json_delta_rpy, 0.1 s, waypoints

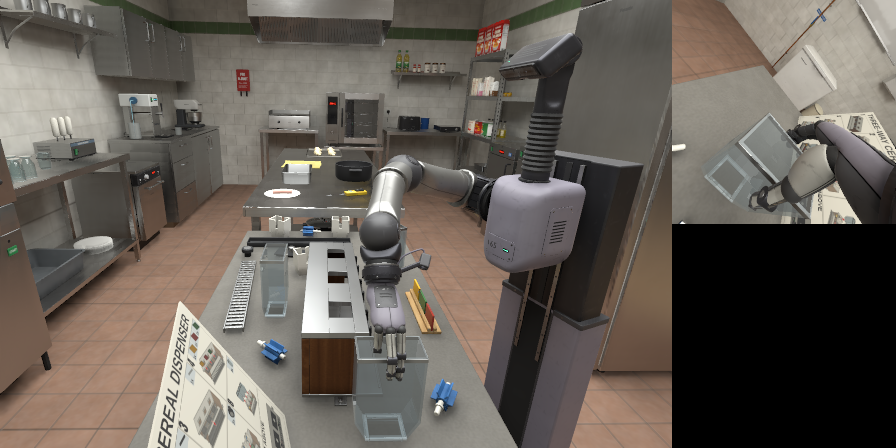R 541 196 163, -1 -1 -100, 35 94 -1, 74, tips 12 -4 104, 19 83 106, 5 82 105, -9 34 55. Base. Camera 823 628 563, -36 -87 -33, -92 38 2

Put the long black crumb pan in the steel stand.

{"arm": {"position": {"x": 0.4, "y": -0.3, "z": 31.0}, "rotation": {"roll": 0.2, "pitch": -0.4, "yaw": 0.0}, "grip": 0.94, "thumb": {"thumb_x": 0.1, "thumb_y": -0.1, "thumb_z": 0.0}, "index": {"index_x": 0.0, "index_y": 1.0, "index_z": 0.0}, "middle": {"middle_x": 0.0, "middle_y": 0.4, "middle_z": 0.0}, "ring": {"ring_x": 0.0, "ring_y": 0.0, "ring_z": -0.4}}, "base": {"forward": 0.8, "left": 0.5, "turn_left": 0.0}}
